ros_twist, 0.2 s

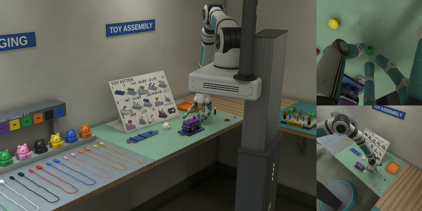R 362 -445 32, 0 0 -100, -92 38 0, 23, tips 0 -19 147, 111 -36 131, 11 15 147, -11 16 146, -111 -36 131. Base. Camera -467 1634 811, 45 -84 -30, -88 -48 0

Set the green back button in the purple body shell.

twist: {linear: {x: -0.003, y: 0.000, z: -0.060}, angular: {x: 0.01, y: -0.02, z: 0.00}}
gripper: {position: 0.014}
thumb: {thumb_x: 0.000, thumb_y: 0.014, thumb_z: 0.000}
index: {index_x: 0.000, index_y: 0.000, index_z: 0.000}
middle: {middle_x: -0.007, middle_y: -0.013, middle_z: 0.001}
ring: {ring_x: 0.004, ring_y: -0.012, ring_z: 0.001}
little: {little_x: 0.000, little_y: 0.000, little_z: 0.000}
cmd_vel: {linear: {x: 0.000, y: 0.000}, angular: {z: 0.00}}
